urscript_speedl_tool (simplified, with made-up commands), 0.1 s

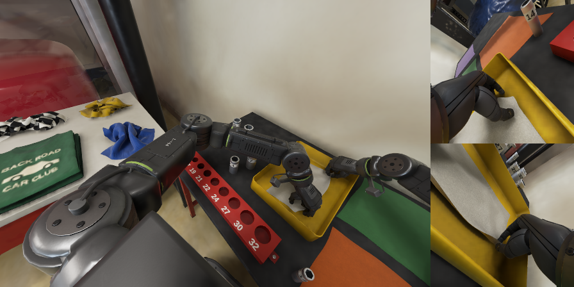R 459 486 325, 20 97 16, -62 0 78, 0, tips 12 34 103, 14 46 105, 6 38 53, -9 36 47, -18 35 43. L 279 489 199, 4 100 9, -63 -5 78, 22, tips 12 -16 105, 12 -63 106, 5 -37 62, -8 -34 55, -18 -33 50. Base. Head 36 44. Camera 509, 0 69 72, 100 0 0

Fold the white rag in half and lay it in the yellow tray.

right: speedl(in_tool([0.000, 0.000, 0.000, 0.00, 0.00, 0.00]), a=5)
right: rq_move(255)
right: set_thumb([0.000, 0.000, 0.000])
right: set_index([0.000, 0.000, 0.000])
right: set_middle([0.000, 0.000, 0.000])
right: set_ring([0.000, 0.000, 0.000])
right: set_little([0.000, 0.000, 0.000])
left: speedl(in_tool([0.004, -0.004, 0.013, 0.00, 0.00, 0.00]), a=5)
left: rq_move(187)
left: set_thumb([0.000, 0.000, 0.000])
left: set_index([0.000, 0.000, 0.000])
left: set_middle([0.000, 0.000, 0.000])
left: set_ring([0.000, 0.000, 0.000])
left: set_little([0.000, 0.000, 0.000])
set_base([0.000, 0.000, 0.00])
set_head([0.00, 0.00])
